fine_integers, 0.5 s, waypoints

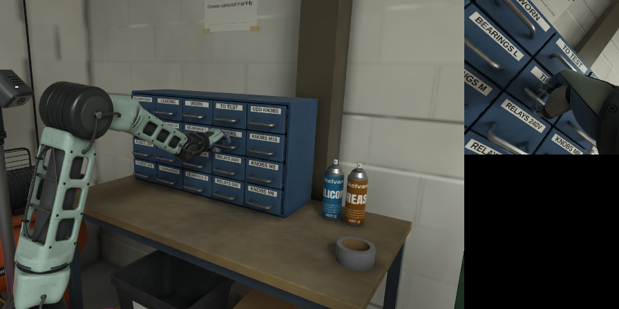R 734 467 1094, 55 55 -63, 44 44 78, 15, tips 13 24 104, 18 53 105, 3 51 106, -10 53 102, -24 55 92. Camera 542 -834 1363, 17 96 -22, 98 -17 2
73355,46737,109437,9832,23733,11409,1510,1287,2410,10444,1763,5293,10532,322,5067,10553,-1047,5256,10241,-2354,5467,9187

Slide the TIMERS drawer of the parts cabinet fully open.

73320,46723,109441,9826,23737,11411,550,1299,3211,10446,1763,5038,10526,315,5005,10470,-1045,5031,10235,-2269,4423,9192
